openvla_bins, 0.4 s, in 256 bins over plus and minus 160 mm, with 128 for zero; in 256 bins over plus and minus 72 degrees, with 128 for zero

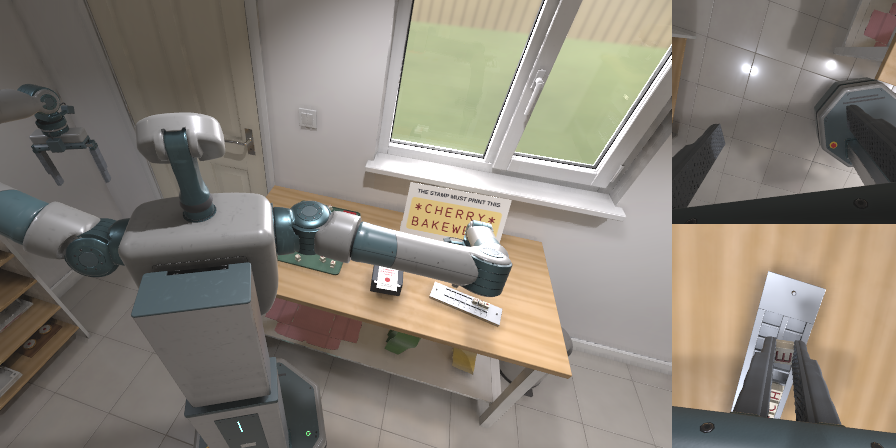R 454 216 1278, -5 73 68, 33 -63 70, 18. L -808 -144 1080, -4 74 67, 98 -9 16, 128. Base. Camera 1112, 4 -74 -67

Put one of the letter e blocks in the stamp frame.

168 156 138 127 135 134 0 129 128 128 128 128 128 255 128 128 128
